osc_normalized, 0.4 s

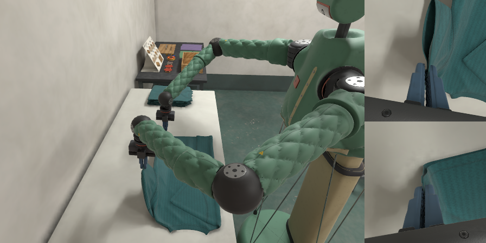R 785 -278 79, 4 0 -100, -100 0 -4, 3. L 824 194 198, 5 0 -100, -100 0 -5, 4. Base. Camera 617 982 936, 4 -84 -54, -100 -6 1

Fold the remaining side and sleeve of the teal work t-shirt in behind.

[-0.159, 0.000, 0.038, 0.003, -0.200, -0.001, 1.00, -0.443, 0.000, 0.082, 0.000, -0.197, 0.000, 1.00, 0.000, 0.000, 0.000]
